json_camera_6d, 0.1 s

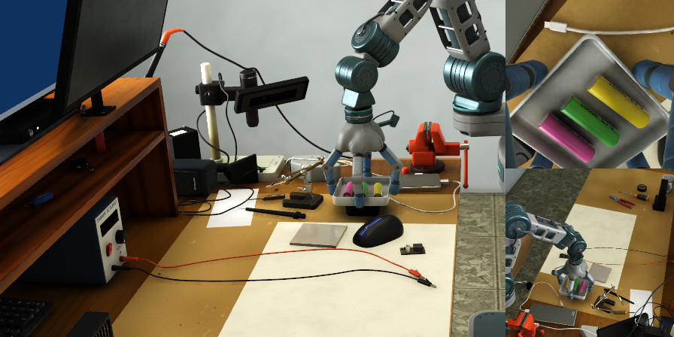R 246 43 1874, 10 93 34, -24 36 -90, 114, tips 0 -66 158, 66 0 158, 0 68 158, -67 0 158. Camera 760, -10 -93 -34
{"arm": {"position": [0.246, 0.043, 1.874], "rotation": [0.965, -0.009, -0.263, -0.243, 0.357, -0.902], "gripper": 0.114, "thumb": [0.000, -0.066, 0.158], "index": [0.066, 0.000, 0.158], "middle": [0.000, 0.068, 0.158], "ring": [-0.067, 0.000, 0.158]}}

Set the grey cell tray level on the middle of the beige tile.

{"arm": {"position": [0.239, 0.033, 1.865], "rotation": [0.961, -0.034, -0.273, -0.244, 0.357, -0.902], "gripper": 0.100, "thumb": [0.000, -0.053, 0.157], "index": [0.046, 0.000, 0.157], "middle": [0.000, 0.047, 0.157], "ring": [-0.046, 0.000, 0.157]}}
